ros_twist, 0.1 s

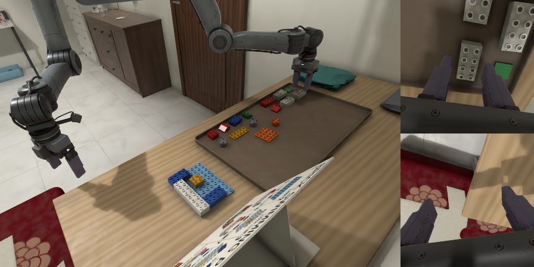R 482 -179 78, 0 0 -100, 50 87 0, 94. L 110 718 59, 1 0 -100, -84 -54 0, 44. Base. Camera 1018 210 560, -79 3 -61, 10 99 -7

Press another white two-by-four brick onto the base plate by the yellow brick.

right_twist: {linear: {x: 0.000, y: 0.000, z: 0.000}, angular: {x: 0.00, y: 0.00, z: 0.00}}
right_gripper: {position: 0.094}
left_twist: {linear: {x: -0.010, y: 0.008, z: -0.008}, angular: {x: 0.00, y: 0.00, z: 0.00}}
left_gripper: {position: 0.044}
cmd_vel: {linear: {x: 0.000, y: 0.000}, angular: {z: 0.00}}
